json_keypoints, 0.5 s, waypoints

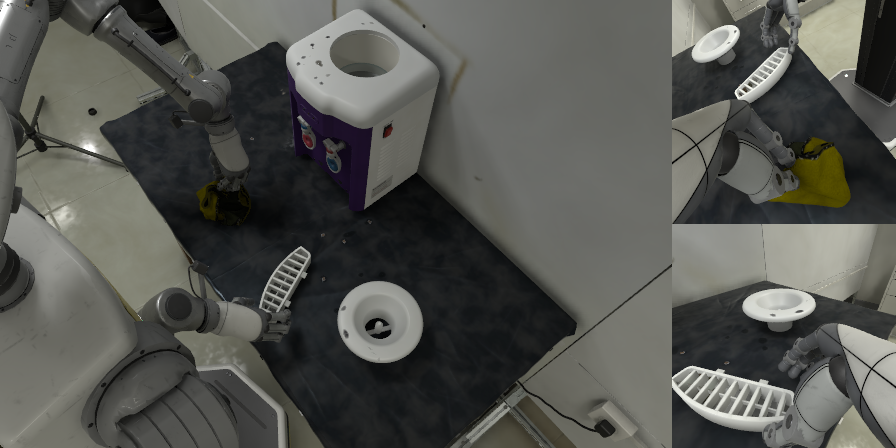R 336 -54 55, 56 13 -82, 24 -97 1, 67, tips 12 9 134, 24 92 136, 7 92 135, -12 93 131. L 489 229 98, -13 27 -95, 19 95 24, 1, tips 16 -37 135, 26 -53 135, 9 -54 137, -11 -51 131. Base. Camera 100 -424 1088, 41 32 -85, 64 -77 1
{"right": {"points": [268.3, -69.6, 153.1, 325.3, -11.7, 54.7, 345.9, -95.9, 55.3], "thumb": [11.8, 9.4, 134.0], "index": [24.5, 92.4, 135.7], "middle": [6.9, 92.1, 135.2], "ring": [-11.7, 92.6, 131.2]}, "left": {"points": [504.0, 196.5, 212.3, 490.5, 238.8, 100.3, 486.6, 219.2, 95.3], "thumb": [16.2, -36.8, 135.1], "index": [25.8, -53.0, 135.4], "middle": [8.9, -54.2, 136.9], "ring": [-11.4, -51.2, 131.3]}, "base": [0.0, 0.0, 0.000]}

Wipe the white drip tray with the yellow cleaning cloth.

{"right": {"points": [269.5, -70.5, 126.5, 326.1, -11.8, 28.3, 346.7, -96.2, 28.2], "thumb": [12.2, 9.1, 134.1], "index": [24.7, 93.3, 135.7], "middle": [6.9, 92.2, 135.3], "ring": [-11.6, 92.2, 131.2]}, "left": {"points": [504.1, 195.9, 212.5, 490.6, 238.0, 100.5, 486.8, 219.0, 95.6], "thumb": [21.1, -75.4, 117.2], "index": [18.6, -32.1, 124.6], "middle": [5.5, -41.4, 129.8], "ring": [-11.3, -50.9, 131.7]}, "base": [0.0, -0.1, 0.000]}
